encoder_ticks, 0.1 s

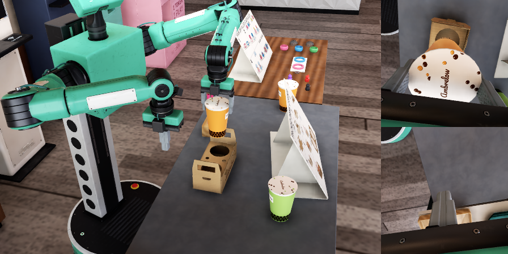R joints 120 51 -108 98 -70 93 -59, 583 -299 309, -1 0 -100, 97 25 -1, 0. L joints 111 23 -102 97 109 -85 -5, 565 46 256, -1 0 -100, 97 24 -1, 89. Torso joints 603. Base. Camera 1229 -1093 1028, -48 69 -54, 84 54 -5
3415,2624,819,3166,1246,3109,1374,0,3310,2313,892,3149,3291,1083,1988,89,603,0,0,2048

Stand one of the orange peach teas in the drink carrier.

3416,2625,819,3168,1246,3109,1374,0,3273,2311,862,3152,3251,1126,1987,83,604,0,0,2048
